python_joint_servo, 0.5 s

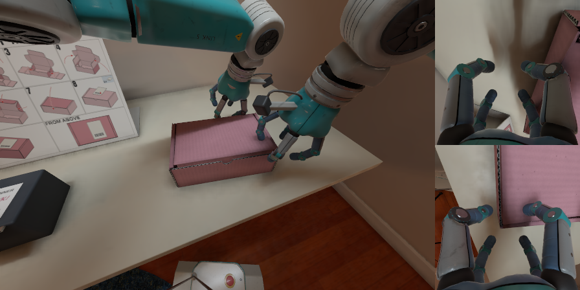R joints 49 41 -65 118 54 -83 113, 381 -143 87, 14 20 -97, 85 -53 2, 58, tips 0 -36 123, 37 0 123, 0 35 122, -35 0 123. L joints 72 -2 -71 46 -134 84 -56, 548 -29 69, 29 26 -92, -44 -82 -37, 54, tips 0 34 123, 33 0 123, 0 -33 123, -33 0 123. Torso joints 513. Base. Head 2 46. Camera 167 -29 312, 69 5 -72, 4 -100 -3
right.servo_j([0.862, 0.720, -1.129, 2.066, 0.948, -1.446, 1.964])
right.gripper.move(0.058)
right.move_thumb(0.000, -0.036, 0.123)
right.move_index(0.037, 0.000, 0.123)
right.move_middle(0.000, 0.035, 0.122)
right.move_ring(-0.035, 0.000, 0.123)
left.servo_j([1.258, -0.034, -1.238, 0.803, -2.332, 1.465, -0.974])
left.gripper.move(0.054)
left.move_thumb(0.000, 0.034, 0.123)
left.move_index(0.033, 0.000, 0.123)
left.move_middle(0.000, -0.033, 0.123)
left.move_ring(-0.033, 0.000, 0.123)
torso.move(0.513)
base.move(0.000, 0.000, 0.000)
head.move(0.039, 0.799)

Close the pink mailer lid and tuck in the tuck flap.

right.servo_j([0.850, 0.712, -1.141, 2.051, 0.932, -1.441, 1.959])
right.gripper.move(0.057)
right.move_thumb(0.000, -0.035, 0.123)
right.move_index(0.034, 0.000, 0.123)
right.move_middle(0.000, 0.034, 0.123)
right.move_ring(-0.034, 0.000, 0.123)
left.servo_j([1.260, -0.035, -1.238, 0.804, -2.332, 1.463, -0.978])
left.gripper.move(0.053)
left.move_thumb(0.000, 0.033, 0.123)
